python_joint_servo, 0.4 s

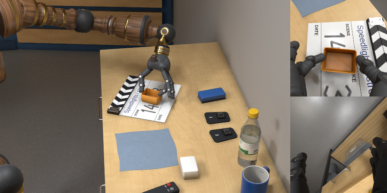R joints 53 0 62 0 -114 -90, 697 -239 95, 0 0 -100, 0 100 0, 126, tips 0 -75 145, 23 74 147, 0 74 147, -23 74 147. L joints 11 62 65 101 -93 -8, 479 560 50, 19 -62 -76, -97 -25 -3, 61, tips 0 45 145, 23 -81 143, 0 -34 144, -23 -79 144. Torso joints 795. Camera 1464 -640 1122, -53 62 -58, 77 64 -2
right.servo_j([0.920, -0.001, 1.074, -0.001, -1.995, -1.571])
right.gripper.move(0.126)
right.move_thumb(0.000, -0.075, 0.145)
right.move_index(0.023, 0.074, 0.147)
right.move_middle(0.000, 0.074, 0.147)
right.move_ring(-0.023, 0.074, 0.147)
left.servo_j([0.188, 1.086, 1.130, 1.762, -1.615, -0.135])
left.gripper.move(0.061)
left.move_thumb(0.000, 0.045, 0.145)
left.move_index(0.023, -0.081, 0.143)
left.move_middle(0.000, -0.034, 0.144)
left.move_ring(-0.023, -0.079, 0.144)
torso.move(0.795)

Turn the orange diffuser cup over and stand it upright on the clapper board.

right.servo_j([0.923, -0.002, 1.073, -0.002, -1.997, -1.571])
left.servo_j([0.197, 1.095, 1.146, 1.753, -1.642, -0.093])
left.gripper.move(0.060)
left.move_index(0.023, -0.081, 0.144)
left.move_middle(0.000, -0.035, 0.145)
left.move_ring(-0.023, -0.080, 0.145)
torso.move(0.794)
